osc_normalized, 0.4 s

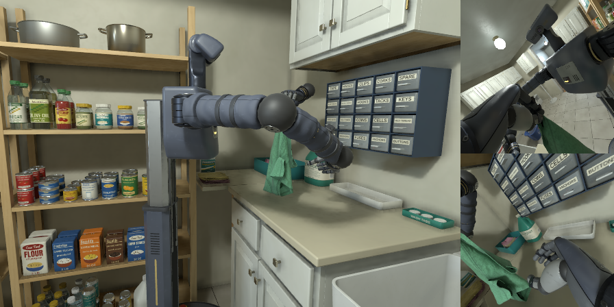R 524 -22 1113, -57 74 -36, 79 61 1, 32, tips 15 24 124, 21 70 125, 4 72 126, -12 71 122, -27 74 110. L 402 123 1318, -35 -44 -83, 51 65 -56, 0, tips 12 -42 124, 21 -50 126, 4 -51 126, -13 -47 122, -28 -49 109. Base. Camera 288 -1078 1286, -9 99 -13, 100 10 1

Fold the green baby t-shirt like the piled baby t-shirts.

[-0.198, 0.141, 0.060, 0.004, 0.022, -0.273, 0.36, 0.001, -0.021, 0.002, 0.000, 0.004, 0.000, 0.000, -0.015, 0.001, 0.000, 0.000, 0.000, 0.000, 0.000, 0.000, 0.000, 0.000, 0.000, 0.000, 0.000, 0.000, 1.00, 0.000, 0.000, 0.000, 0.000, 0.000, 0.000, 0.000, 0.000, 0.000, 0.000, 0.000, 0.000, 0.000, 0.000, 0.000, 0.000, 0.000, 0.000]
